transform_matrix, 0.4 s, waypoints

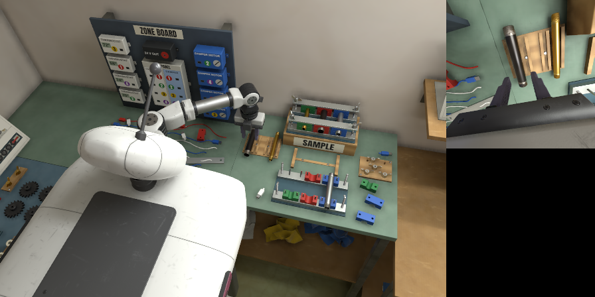R 766 -67 932, 0 0 -100, 0 -100 0, 42. Base. Camera -185 -329 2034, 60 24 -76, 29 -95 -8
matrix: 1.000 -0.003 0.002 0.766 -0.003 -1.000 0.000 -0.067 0.002 0.000 -1.000 0.932; gripper: 0.042
base: 0.000 0.000 0.000

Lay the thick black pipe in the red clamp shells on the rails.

matrix: 1.000 -0.001 0.003 0.769 -0.001 -1.000 0.002 -0.064 0.003 -0.002 -1.000 0.930
